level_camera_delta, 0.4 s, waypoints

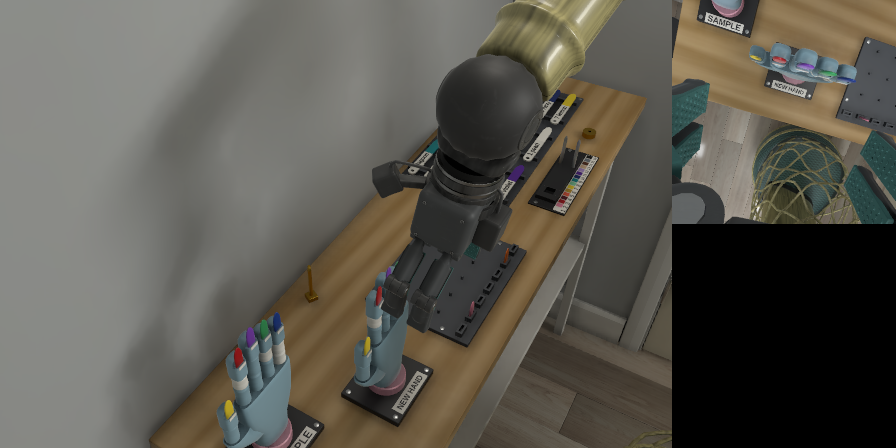R 86 548 512, -13 99 8, 54 1 84, 112. Camera 791, -2 67 74, 100 3 0

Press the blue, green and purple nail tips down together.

done
